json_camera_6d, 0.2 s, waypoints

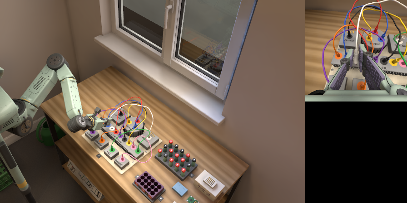R -253 107 1626, 45 -1 89, 79 46 -40, 12. Base. Camera 2170, 4 -70 -71
{"arm": {"position": [-0.253, 0.107, 1.626], "rotation": [0.412, -0.885, -0.215, 0.791, 0.465, -0.399], "gripper": 0.012}, "base": [0.000, 0.000, 0.000]}

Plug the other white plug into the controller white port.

{"arm": {"position": [-0.224, 0.113, 1.693], "rotation": [0.401, -0.892, -0.209, 0.800, 0.452, -0.394], "gripper": 0.010}, "base": [0.000, 0.000, 0.000]}
